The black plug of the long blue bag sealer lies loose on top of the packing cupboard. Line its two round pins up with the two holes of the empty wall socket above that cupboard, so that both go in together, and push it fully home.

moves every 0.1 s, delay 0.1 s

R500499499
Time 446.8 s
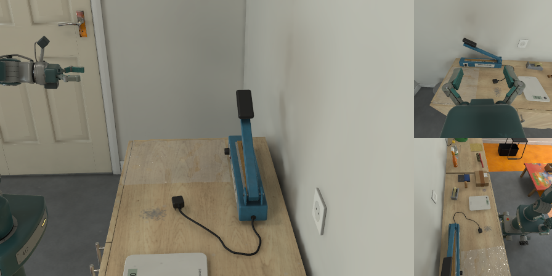C529 R406625562599508509510493401070

R503501497499500500500
R509504494497501501500
R516509491494501502500
R522513488491501502500
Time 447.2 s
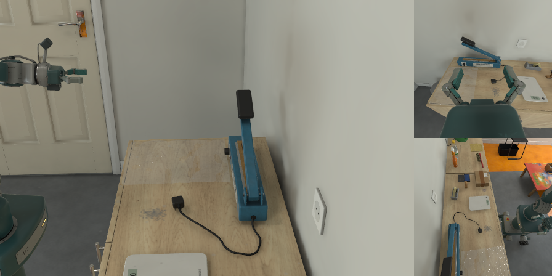C529 R410627560599510508509489401070

R529518484489501503500
R536523482487501506500
R539526481486500508500
R540527480486498509500
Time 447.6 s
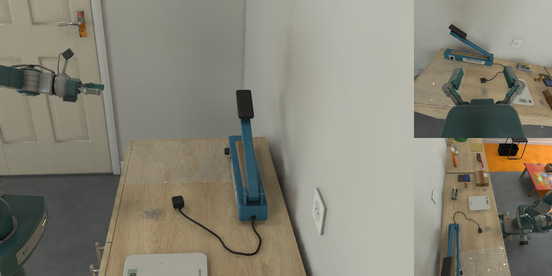C529 R423636554598517504509474404070

R538528480486497510500
R538529481487495511500
R536528483488493512500
R535528484489492513500
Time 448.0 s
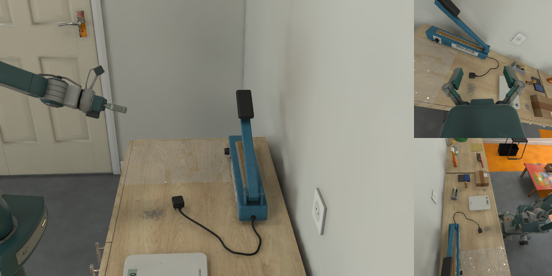C529 R440649546594533505520457412070

R532527486490491512500
R530527487491490512500
R527526488492489513500
R524524489493488512500
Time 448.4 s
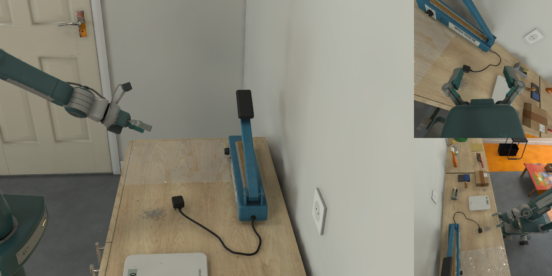C529 R454661540585552512541451423070

R522523491494488512500
R520523492495487512500
R518522493495487511500
R516521494496486511500
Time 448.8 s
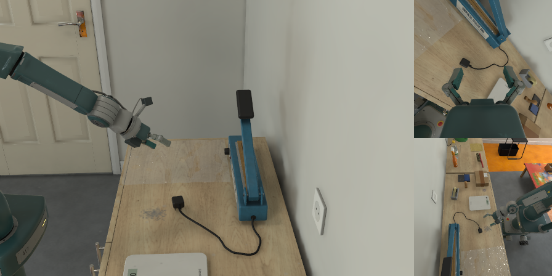C529 R463672536570568522563455437070

R514520496496486511500
R512520496496486510500
R510519497496485510500
R509518498497485510500
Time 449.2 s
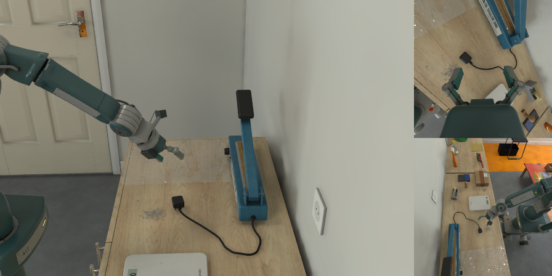C529 R470682535553579530581463455070

R508518498497485509500
R506517499497485509500
R504516500497485509500
R503516500497485510500
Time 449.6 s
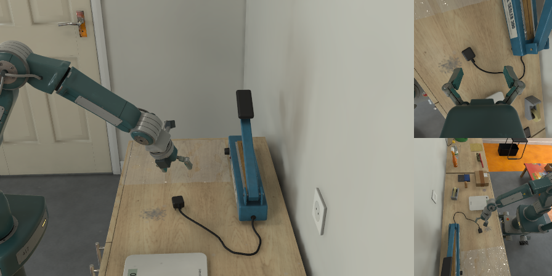C529 R473690535533587536594474477070

R502516501498485510500
R502515502498485509500
R501515502497485509500
R499515503497485509500
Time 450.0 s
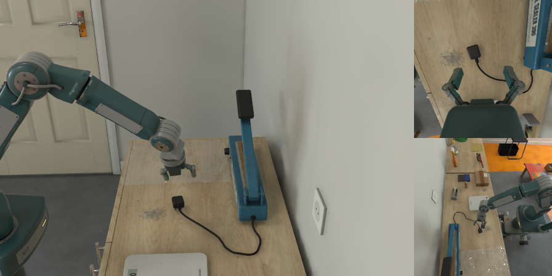C529 R475698535511592538599488500070

R498513503498486508500
R498511503498488507500
R498508502498491506500
R498505501499493504500
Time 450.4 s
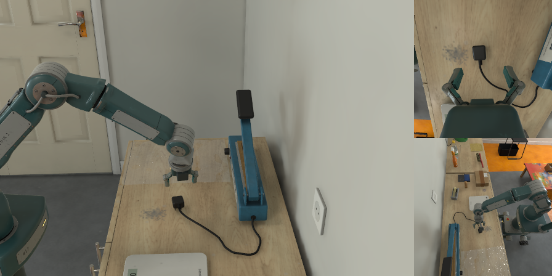C529 R474704537493593535598500520070

R498502500500496502500
R499500500
hold
R499498500500500500500
hold
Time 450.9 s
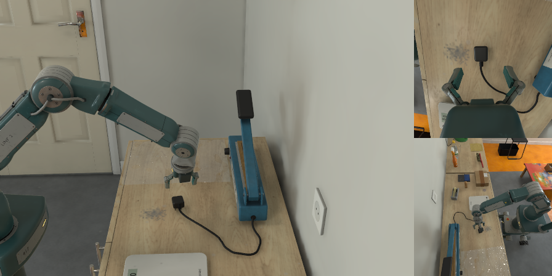C529 R474705537488593534597503525070

R498503500499500500500
R496510501498501499497
R494519502497501499500
R492527504496502498493
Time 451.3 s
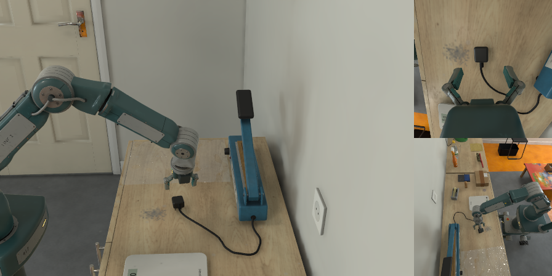C529 R473708538488594533597504524070

R492529505496502498500
R494525505497502499490
R496519504
R497513503
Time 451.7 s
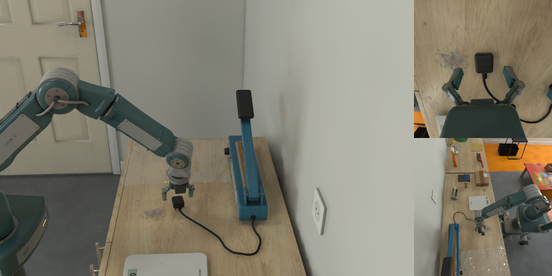C529 R471720540491596528598503522067

R498507501
R499502500
hold
R499498499500500500460
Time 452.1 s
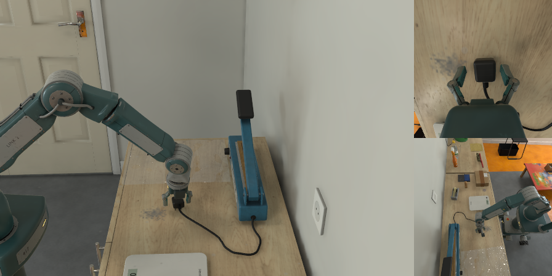C529 R470724541491596528598503521060

R499498499500500500460
R499498499500500499460
R499498499500500499460
R499499500500500500464
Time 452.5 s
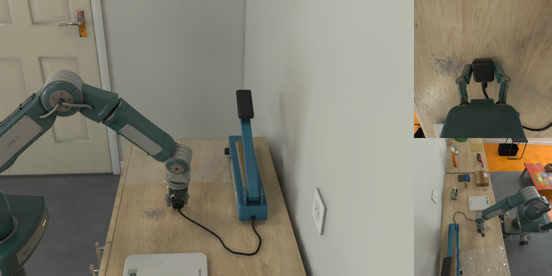C529 R470724541491596528598503521036

hold
hold
hold
R499492499
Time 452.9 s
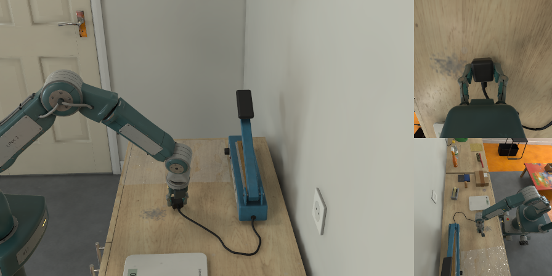C529 R470724541491596527598503521035

R499483499
R500473499
R500468499
R499471499
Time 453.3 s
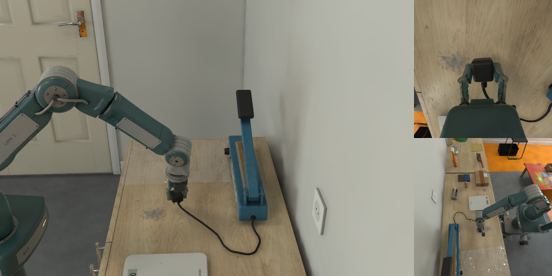C529 R471716541491596527598503521035

R499479499
R499489499
hold
hold
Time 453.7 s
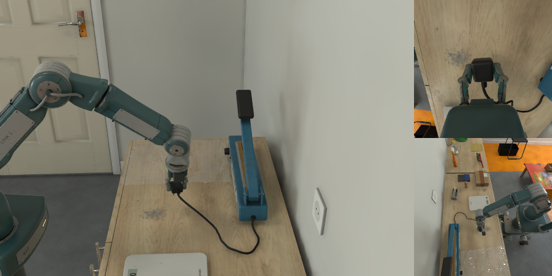C529 R470709541491596527598503521035

hold
hold
R499497499
R498496499
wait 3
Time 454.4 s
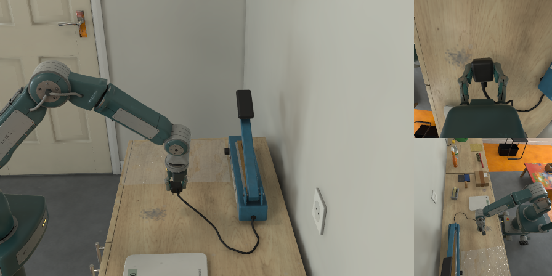C529 R470709541491596527598503521035

R501496497502502499500
R503493496504504497500
R505490494505506496500
R506488492507508495500
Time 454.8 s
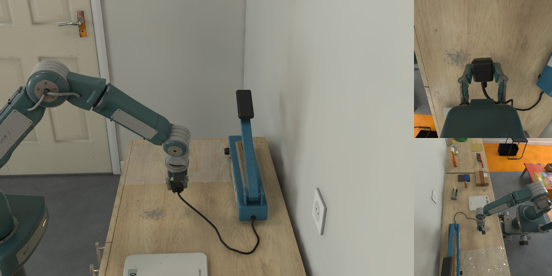C529 R472707540496595532599499516035

R509485488509510493500
R512483484510512492500
R513484481511513492500
R514484479511513492500
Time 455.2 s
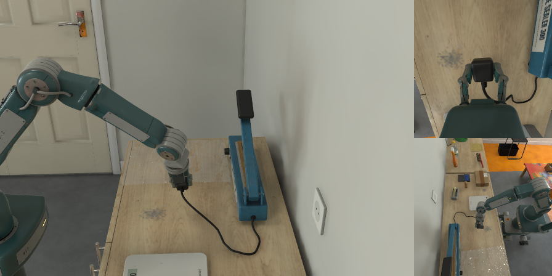C529 R476702535510590543599488500035

R515486478510513492500
R516486477511513492500
R517487475511513492500
R517487473511514492500
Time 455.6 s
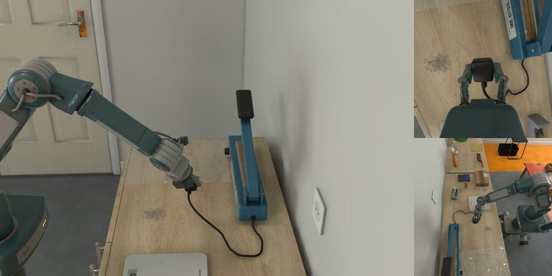C529 R483696525530579553595478479035

R518488473511514492500
R519488473511513491500
R520489472510513491500
R521490471510513492500
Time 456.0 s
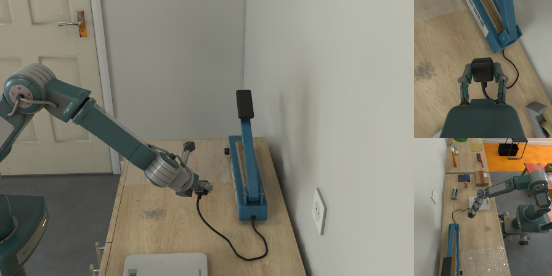C529 R493691512553563557584472454035

R522491471511513492500
R521491472511513491500
R522491473511513491500
R523492473511513492500
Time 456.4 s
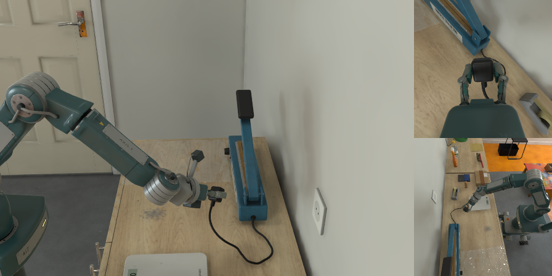C529 R503688500570546554569472434035

R523493474511513492500
R524492475511514491500
R525493476510514491500
R525494478510513492500
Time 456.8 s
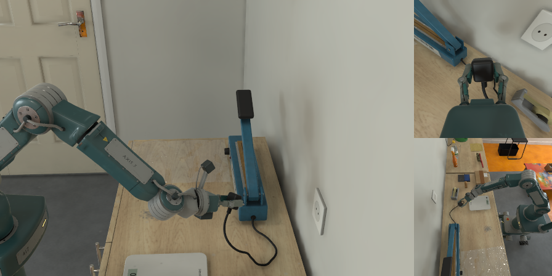C529 R512686490583531546553476419035

R525495480511513492500
R526495481511514491500
R527495484511514491500
R527496487511513492500
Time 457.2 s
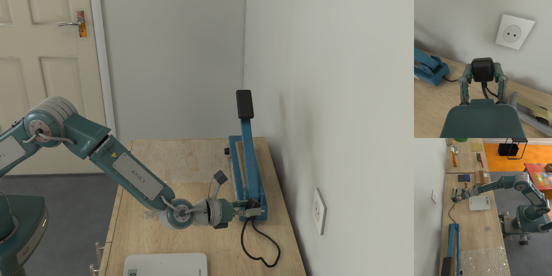C529 R524684481594514532534484407035

R527497489511513492500
R527497491511513492500
R524497495509512492500
R520497499508510493500
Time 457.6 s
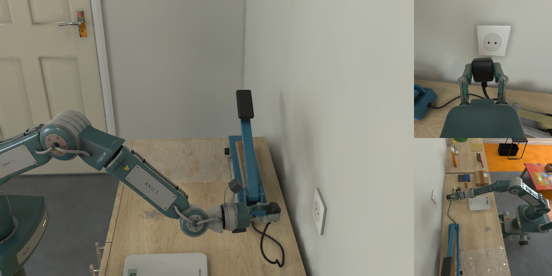C529 R536683475599499514514497401035

R514497500506507495500
R510498501504505497500
R505498501
R501498501501501499500
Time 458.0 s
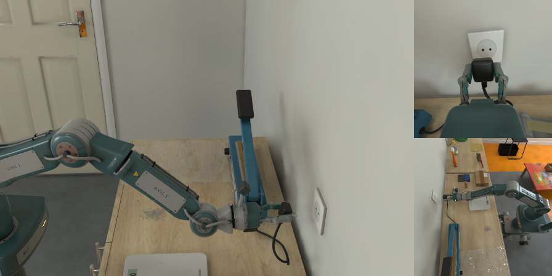C529 R542683475600492504504504400035

hold
hold
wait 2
R503497498
R507497497
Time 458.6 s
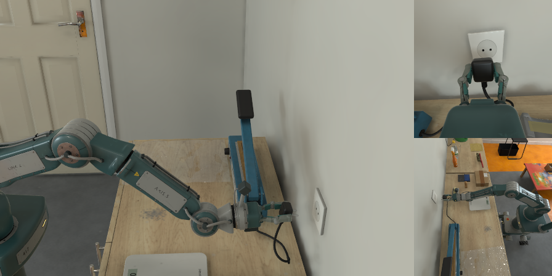C529 R542683475600492504504504400035

R511496496500500499500
R514496496
R514496497500500499500
R512497498
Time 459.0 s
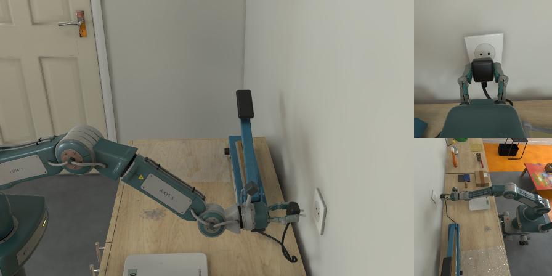C529 R547682474600491504504504400035

R508497499500500499500
R505498500
R502497500
hold
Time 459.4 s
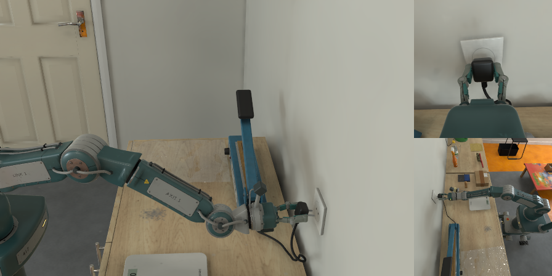C529 R552682473599490504504504400035

hold
hold
hold
R500498499
R502498499
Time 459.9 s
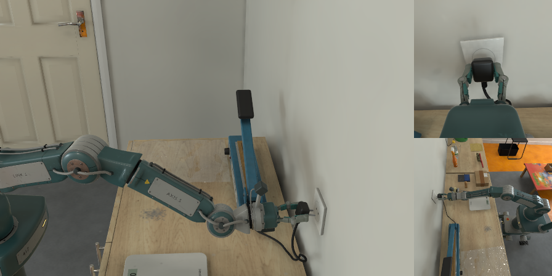C529 R552682473599490504504504400035

R504498499
R504498500
R504499501
R505499501
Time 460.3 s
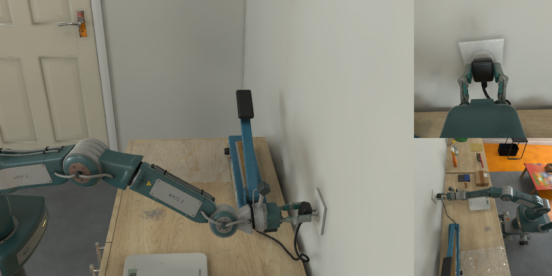C529 R553681473599490504504504400035

R508499501
R510499501
R511499501
R512500501500500500500
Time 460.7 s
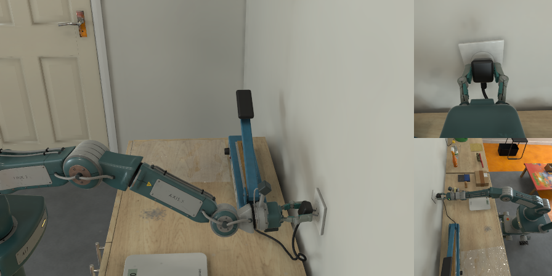C529 R555681473599490504504504400036

R510501502
R509500502
R499498500
R499499501
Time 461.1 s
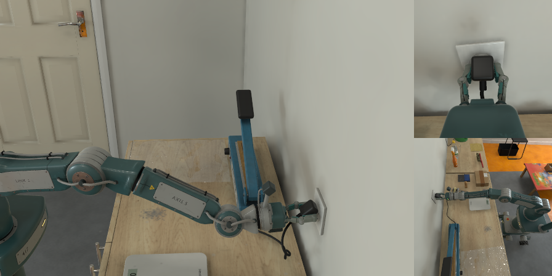C529 R557681473599490504504504400035

hold
R499499501
hold
hold
R493499501499498500500
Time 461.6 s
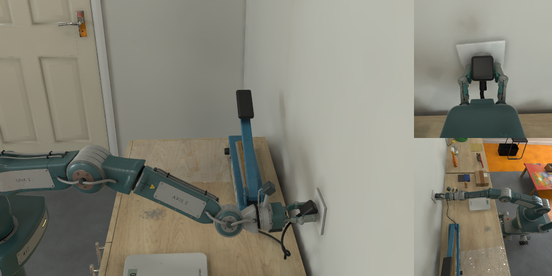C529 R557681473599490504504504400035

R486499501498495501500
R478498501497492502500
R471499502496489503500
R464500506495486504500
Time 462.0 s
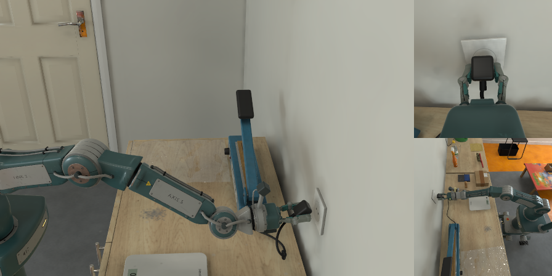C529 R552682474599492511511501401035

R459501510494484504500
R458502515493483504500
R458504518493482505500
R459505521493482505500
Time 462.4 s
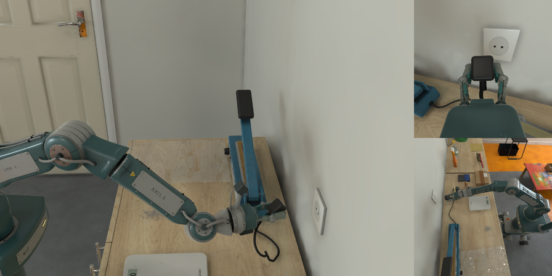C529 R535683478595499532532494405035

R460506523493482505500
R461507525493482505500
R462509527494482505500
R464510529494482505500
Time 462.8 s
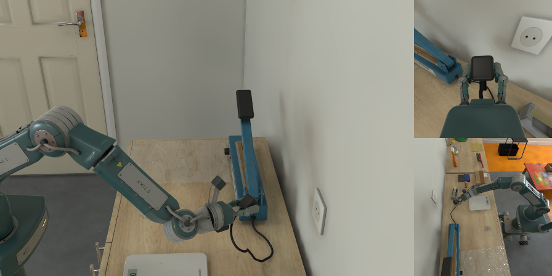C529 R519687488583511555556488418035

R465511531493482505500
R467512531493483504500
R467514532494482504500
R469514532494482505500
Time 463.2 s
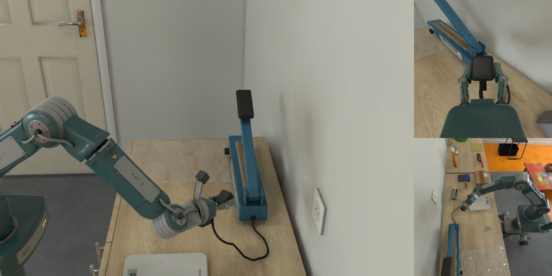C529 R504692501566522572575485436035

R470515532493482505500
R472516531493483505500
R473517530493483505500
R474518529494482505500
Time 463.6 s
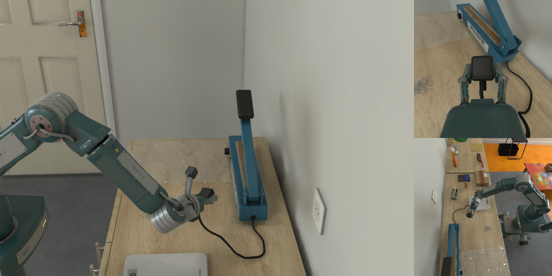C529 R493700515544534583590486458035

R476520527494482505500
R478521525493483505500
R480521523493483504500
R482522520494483504500
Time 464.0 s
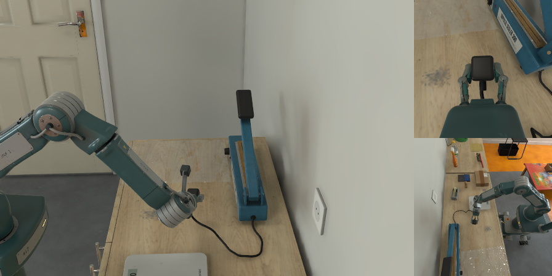C529 R483709527519545587598490484035

R484523517494483505500
R488520512494486504500
R490517509495488503500
R493513505497491502500
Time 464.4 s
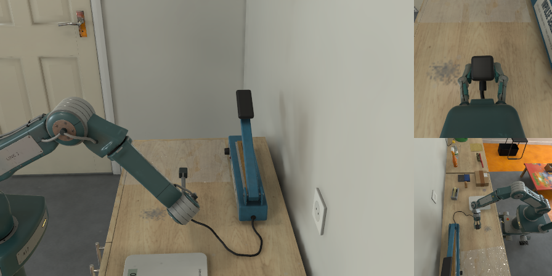C529 R476720535493554584599497510035

R495509503498493502500
R497503500
hold
hold
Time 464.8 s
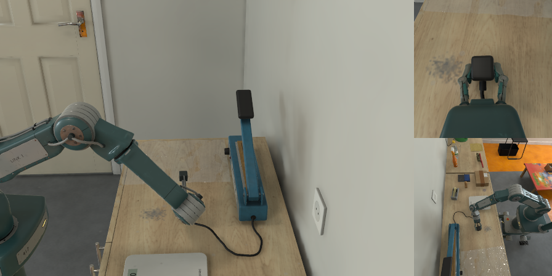C529 R474724536484556581598500519035

R499499500500500500500
R499501500
R499503499
R499502499
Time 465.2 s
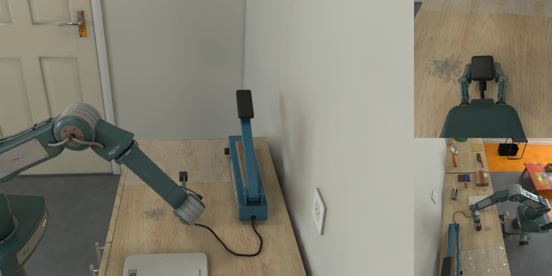C529 R474725536484556581598500519035

R499501499
R499501500
R499498499
hold
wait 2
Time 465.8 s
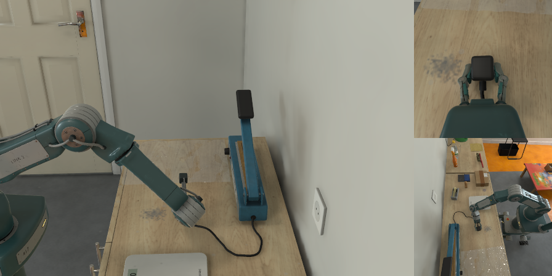C529 R474726536484556581598500519035

hold
hold
R499498500500500500510
R499498500500500500509
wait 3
